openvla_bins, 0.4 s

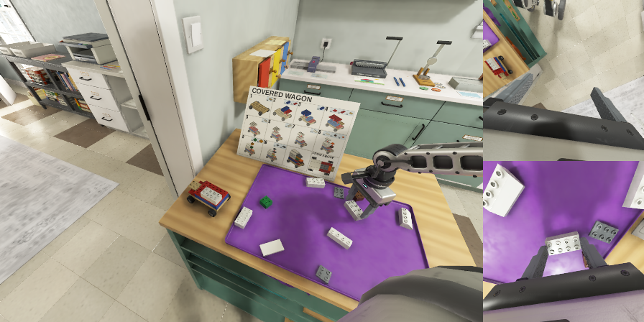R 379 147 616, 0 74 67, -22 -66 72, 61. L -395 42 160, 0 74 67, -91 27 -30, 110. Base. Head -24 42. Camera 560, 0 -74 -67

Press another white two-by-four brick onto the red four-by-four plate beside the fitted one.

128 129 129 128 128 128 142 128 128 128 128 128 128 255 128 128 128 128 128
